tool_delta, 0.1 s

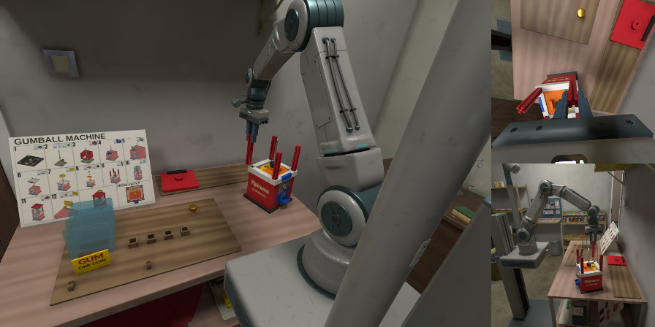R 52 328 869, 0 100 0, -68 0 74, 16. Base. Camera 615, 4 45 89, 100 -9 0

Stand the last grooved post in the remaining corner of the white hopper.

R474499508500500497484 B500500500
